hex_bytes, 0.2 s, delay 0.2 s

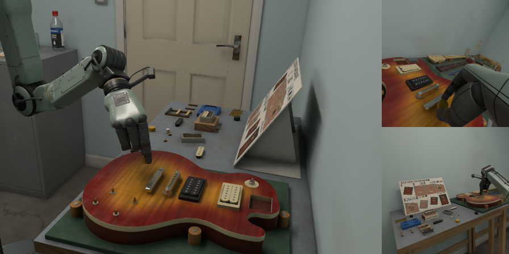R -88 385 726, 30 95 -14, 21 -21 -96, 8, tips 20 37 148, 22 75 150, 8 54 76, -14 52 67. Base. Camera 498, 2 39 92, 100 -5 0

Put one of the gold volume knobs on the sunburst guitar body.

7349CD82391D7F7809FFF800800800800800800800800800800800800800800800
